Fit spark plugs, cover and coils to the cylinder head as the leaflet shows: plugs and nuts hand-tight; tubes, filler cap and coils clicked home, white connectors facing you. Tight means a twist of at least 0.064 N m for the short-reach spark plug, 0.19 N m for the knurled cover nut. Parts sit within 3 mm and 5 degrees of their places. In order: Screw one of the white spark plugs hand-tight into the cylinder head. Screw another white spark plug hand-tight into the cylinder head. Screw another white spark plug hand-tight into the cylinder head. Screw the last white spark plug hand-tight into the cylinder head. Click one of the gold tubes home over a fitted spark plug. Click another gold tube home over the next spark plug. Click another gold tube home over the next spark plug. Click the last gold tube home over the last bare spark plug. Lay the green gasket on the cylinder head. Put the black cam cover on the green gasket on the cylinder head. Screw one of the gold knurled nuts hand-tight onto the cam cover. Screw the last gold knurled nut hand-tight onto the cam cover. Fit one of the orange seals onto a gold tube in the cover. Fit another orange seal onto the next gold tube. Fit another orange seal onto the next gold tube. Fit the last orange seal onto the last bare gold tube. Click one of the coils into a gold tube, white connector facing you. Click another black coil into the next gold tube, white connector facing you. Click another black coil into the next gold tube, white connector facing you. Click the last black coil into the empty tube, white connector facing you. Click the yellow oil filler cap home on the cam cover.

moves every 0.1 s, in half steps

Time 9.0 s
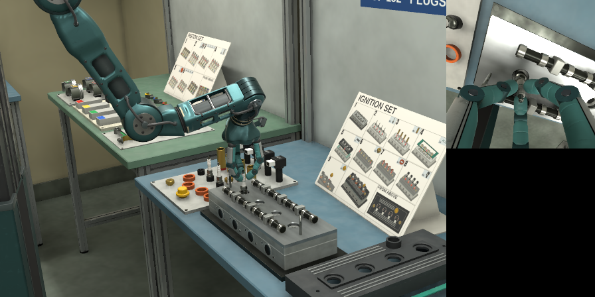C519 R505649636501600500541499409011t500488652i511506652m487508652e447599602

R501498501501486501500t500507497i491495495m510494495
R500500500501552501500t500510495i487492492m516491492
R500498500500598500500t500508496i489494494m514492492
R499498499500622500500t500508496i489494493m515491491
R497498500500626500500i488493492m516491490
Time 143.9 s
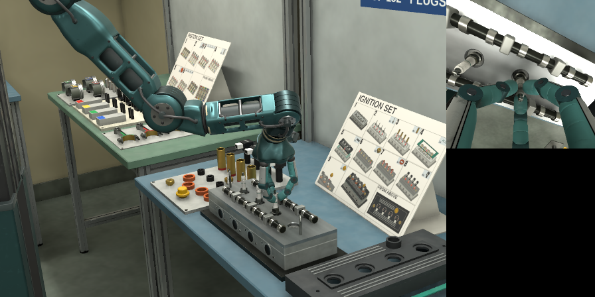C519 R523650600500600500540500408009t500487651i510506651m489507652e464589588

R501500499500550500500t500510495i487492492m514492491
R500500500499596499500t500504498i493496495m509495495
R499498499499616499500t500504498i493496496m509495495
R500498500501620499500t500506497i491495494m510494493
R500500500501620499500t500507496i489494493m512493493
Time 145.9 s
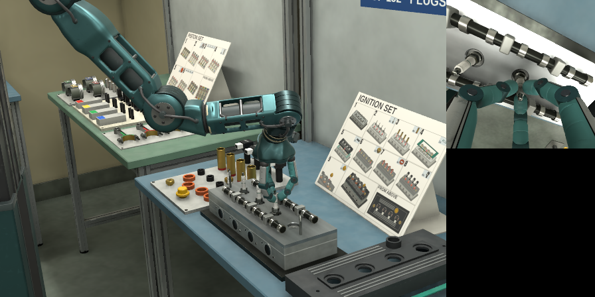C519 R523650600500600500540500408008t500487651i510506651m489506651e464589588

R500500500499550499500m512493493
R500500500500594500500t500505497i492495495m509495495
R500498500500616500500t500505497i492495495
R500500500500620500500t500507497i490494494m511494494
R499500501499620499500t500508496i488493493m513493492
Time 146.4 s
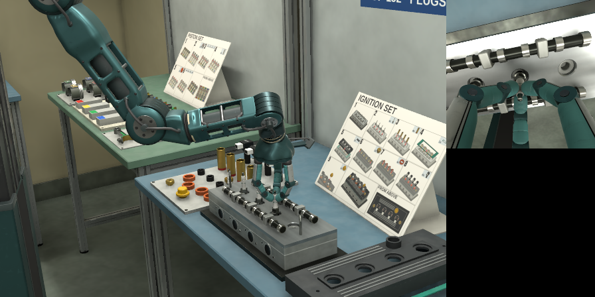C519 R523650600499600499465499406006t500488650i509505651m490506651e451597589

R499498501500620497500i488493492m513492492
R499498501500620497500t500508496
R499498501500612497500
R500498503500572497500
hold
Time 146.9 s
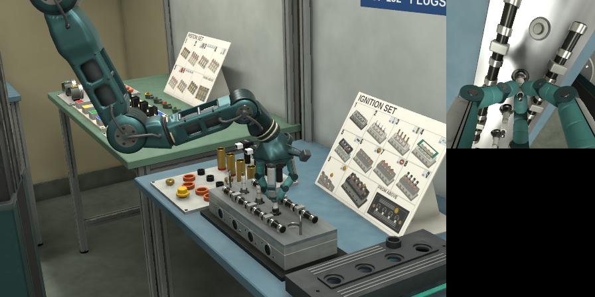C519 R522650600500600500404500473005t500489650i509505651m490506651e440602593

R501498501
R501498501500500500500
hold
hold
R501498501499494501500t500506497i490494494m510494494
R501498501499482501500t500502499i497498498m503498498
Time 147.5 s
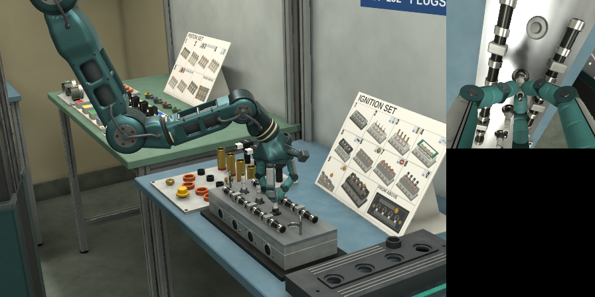C519 R522650600500600500403500474006t500489650i509505651m490506651e440602593

R501498501499444501500t500499500i501500500m499500500
R500498500500406500500
R500500500500384500500
R500500500500380500500
R501500501501378501500
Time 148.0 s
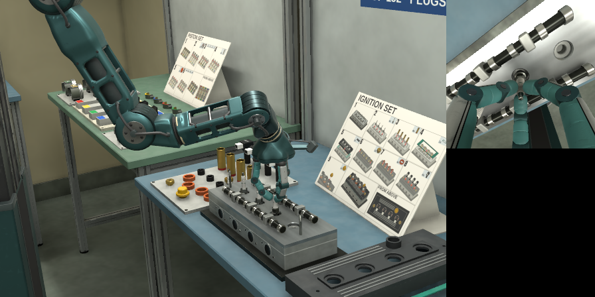C519 R522650600500600499450499414009t500487651i511506651m489506651e448599589

R503500500501380501500
R503500500501380501500i498499499
R500500500500390500500t500497502i502501501m498501501
R500498500500434500500t500501500i496498498m504497498
R500498500499488501500t500507497i490494495m511494494
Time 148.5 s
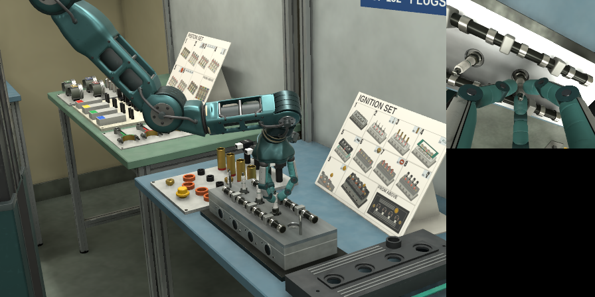C519 R523650600501600500540500408010t500486652i511506651m488507652e463589588

R500500500499550501500t500511494i486492491m515491491
R500500500500594500500t500507496i490494494m511493493
R499500499500616500500t500505498i492496496m509495495
R499498501501620499500t500506497i491495495m511494494
R499498501500620497500t500507496i489494493m512493492
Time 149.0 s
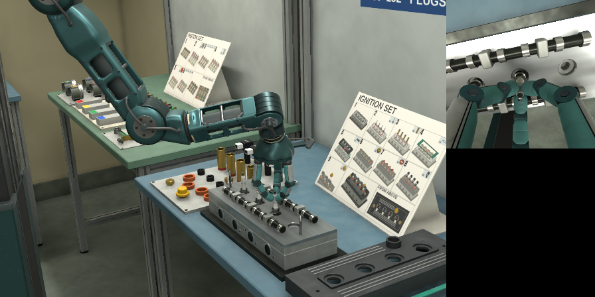C519 R523650600499600500465499406006t500488651i509505651m490506651e451597589

R499500501499620499500t500508496i488493492m513492492
R499500501499620499500
R499498501500610497500t500506497i491495494m510494494
R500498503500568497500t500502499i497498498m503498498
R501498501499512499500t500499500i501500500m499500500
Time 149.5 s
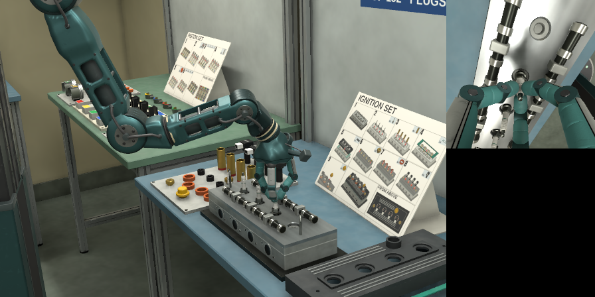C519 R522650600500600500404500472006t500488650i509505650m490506651e440602593

R501498501497450500500
R500500500499406501500
R500500500500384500500
R501500499500380500500
R503500500500378500500i498499499
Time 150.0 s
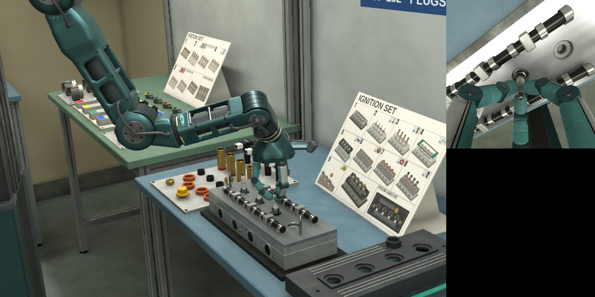C519 R522650600500600499450499414009t500487651i511506651m489506651e448599590

R503500500501380501500t500501500i497498499
R501500501501380501500
R500500500501388501500t500497501i502501501m498501501
R500498500501434501500t500501499i497498498m504498498
R500498500500488503500t500507497i491495495m510494495
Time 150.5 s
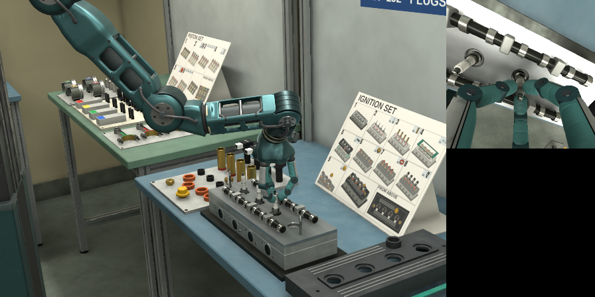C519 R523650600501600500540500408010t500486651i510506651m488507651e463589588

R500500500499550501500t500511495i486492492m515492492
R500500500499594499500t500507497i490494494m511494494
R497498500499616499500t500505498i493496496m509495495
R499498501501620499500t500506497i491495495m511494494
R499500501501620499500t500508496i489494493m512493493
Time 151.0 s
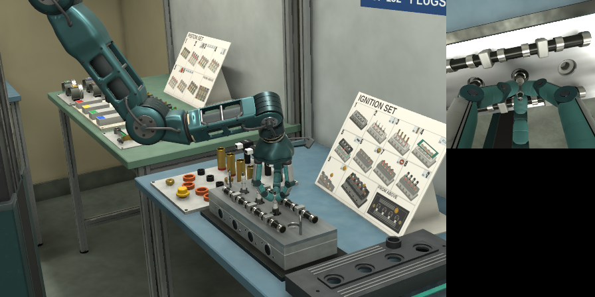C519 R523650600499600499466499406006t500488651i509505650m490506651e451597589

R499500501500620497500i488493492m513493492
R499500501499620499500
R500498503499612499500
R501498501500572497500
R501498501500530497500
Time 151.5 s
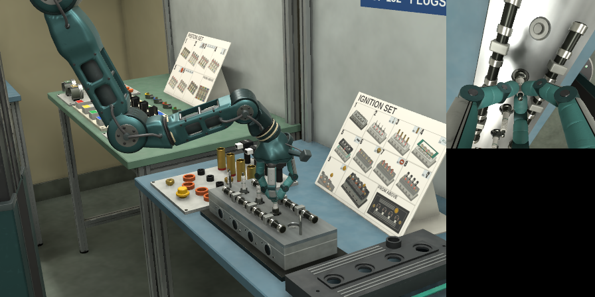C519 R522650600500600500404500473005t500489650i509505650m490506651e440602593

hold
hold
R501498501497494500500t500506497i491495495m509495495
R501498501497482500500t500502499i497498498m503498498
R501498501499444501500t500499500i501500500m499500500
